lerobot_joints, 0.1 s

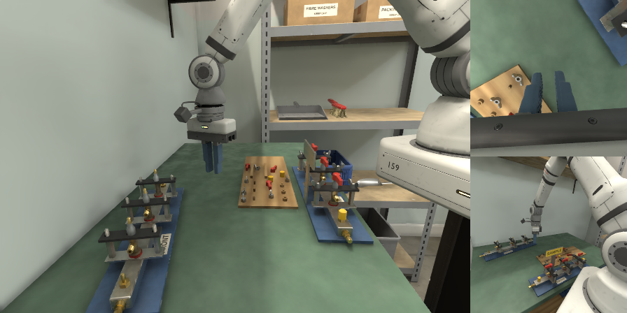R joints 22 40 104 0 36 -67, 556 -196 105, 0 0 -100, 72 -69 0, 15. Torso joints 601. Base. Camera 643 373 320, -23 -92 -31, -97 25 -3
{"j1.pos": 21.5, "j2.pos": 39.7, "j3.pos": 104.0, "j4.pos": -0.1, "j5.pos": 36.5, "j6.pos": -67.5, "grip.pos": 14, "t1.pos": 600.6, "forward.pos": 0.0, "left.pos": 0.0, "turn_left.pos": 0.0}

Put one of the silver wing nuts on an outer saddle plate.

{"j1.pos": 22.2, "j2.pos": 37.7, "j3.pos": 111.9, "j4.pos": -0.2, "j5.pos": 30.5, "j6.pos": -83.6, "grip.pos": 14, "t1.pos": 600.6, "forward.pos": 0.0, "left.pos": 0.0, "turn_left.pos": 0.0}
